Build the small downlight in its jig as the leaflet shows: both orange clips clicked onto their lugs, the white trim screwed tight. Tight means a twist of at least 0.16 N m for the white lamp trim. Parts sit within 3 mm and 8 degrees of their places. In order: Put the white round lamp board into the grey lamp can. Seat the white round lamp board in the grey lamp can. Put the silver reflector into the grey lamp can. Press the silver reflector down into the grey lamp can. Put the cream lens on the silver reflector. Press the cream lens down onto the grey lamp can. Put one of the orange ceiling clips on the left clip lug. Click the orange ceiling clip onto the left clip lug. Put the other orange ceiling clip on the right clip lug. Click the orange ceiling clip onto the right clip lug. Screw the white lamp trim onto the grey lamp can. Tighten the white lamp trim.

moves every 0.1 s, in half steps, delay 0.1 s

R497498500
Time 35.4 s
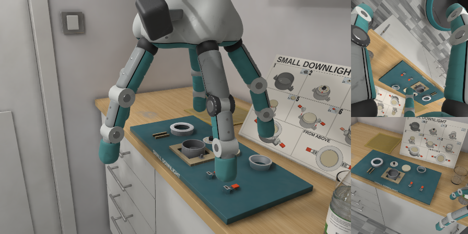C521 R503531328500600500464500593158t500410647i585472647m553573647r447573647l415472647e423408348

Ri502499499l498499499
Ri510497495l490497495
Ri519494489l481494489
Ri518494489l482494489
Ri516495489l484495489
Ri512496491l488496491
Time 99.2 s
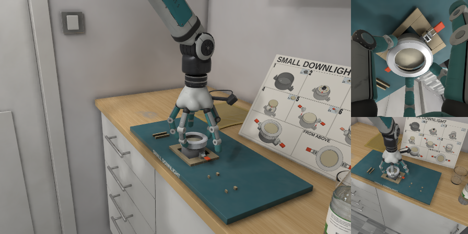C521 R514588448500600500407500464074t500456646i590471645m527537646r473537647l409470644e455456402

R497504497
hold
hold
hold
R499500499500506500500
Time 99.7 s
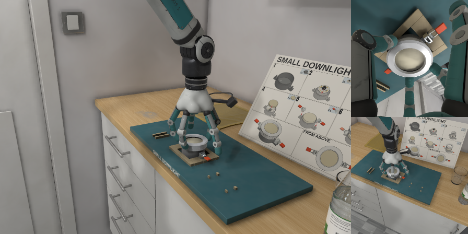C521 R515590448500600500407500464074t500456646i590471645m527537646r473537647l409470644e455457402

R499500499500518500500
R499500496500542500500
R499500496500566500500
R499500496500586500500
R497500497500600500500
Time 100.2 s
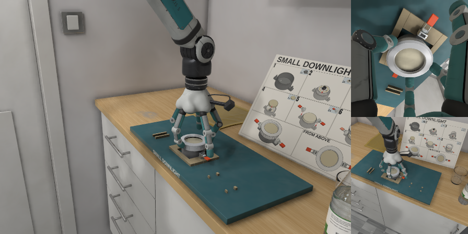C521 R515590448500600500400500500074t500456646i590471645m527537646r473537647l409470644e455457403

R497500497501606499500
R497500497501606499500
R497500497500606500500
R497500497500608500500
R497500497500608500500
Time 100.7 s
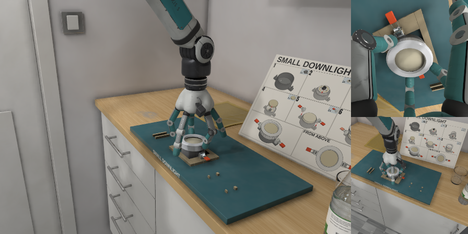C521 R514590448500600500443500582074t500456646i590471645m527537646r473537647l409470644e455457402

R497500497501606501500
R497500497501606501500
R497500497500606500500
R497500500500606500500
R497500500500606500500
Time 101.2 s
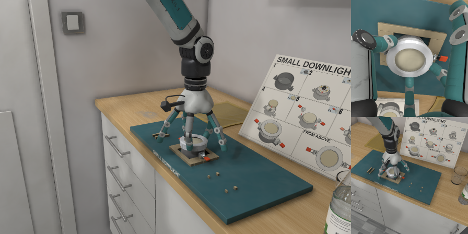C521 R514590448500600500537500593074t500456646i590471645m527537646r473537647l409470644e455457402

R499500499500606500500
R499500499500606500500
R499500499500606500500
R499500499500606500500
R499500499501606501500
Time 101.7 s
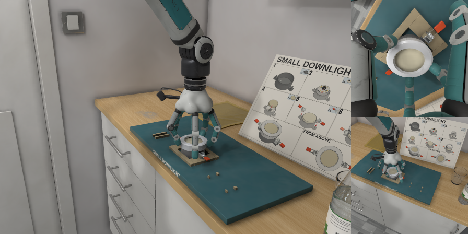C521 R514590449500600500598500520074t500456646i590471645m527537646r473537647l409470644e455457403

R499500499503606500500
R499500499501606499500
R499500499500604500500
R500500500500604500500
R501500499500606500500
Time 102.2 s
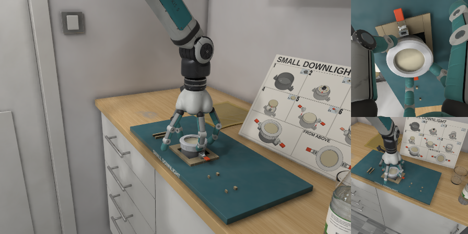C521 R514590449500600500572500430074t500456646i590471645m527537646r473537647l409470644e455457403

R500500497500606500500
R500500497500606500500
R500500497501606499500
R500500497501604499500
R500500497500594500500
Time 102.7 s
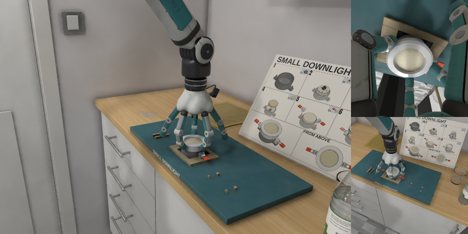C521 R514590449500600500482500402074t500456646i590471645m527537646r473537647l409470644e455458403

R500500497500580500500
R500500497500554500500
R500498497501528499500
hold
R500500497500502500500
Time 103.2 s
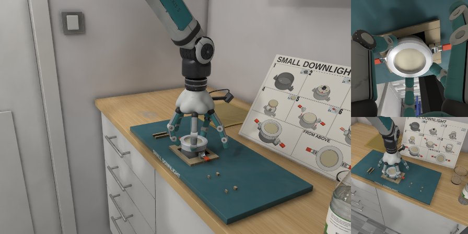C521 R514590449500600500435500424074t500456646i590471645m527537646r473537647l409470644e456458403

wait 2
Rt500510497m494492498r506492497l501500500
Rt500503499m498497499r502497499
Rt500499500m500501500r500500501l499500500
Rr500500501l499500500
Rt500499500m500501500r500501500
Rm501501500r500500499
Rt500497500m502502500r498502499
Rt500494500i508497496m504504500r497504500l493498496
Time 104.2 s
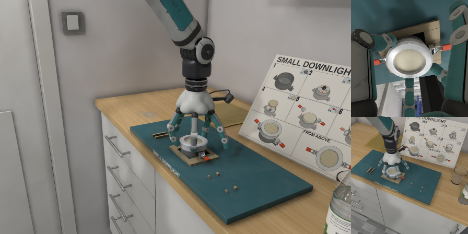C521 R515591449500600500435500424079t500454646i590471645m528539646r472539647l408470645e456458403

Ri513496492m503503500l488496492
Ri516495489r499502500l484495489
Ri514495490l488496491
R497496497500494500500i511496491l490497492
R497496497500484500500l494498495
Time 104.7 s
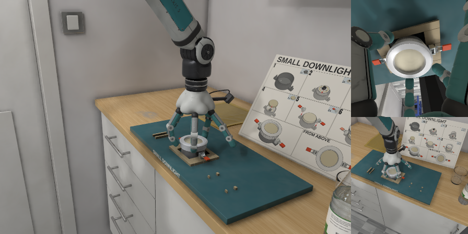C521 R515591449500600500436500424088t500448646i607465634m531542646r469543647l393465634e456458403

R497496497501458499500i504499497
R497496497501432499500l498499498
R497496497500412500500
R499498499500400500500
R499498499500394500500
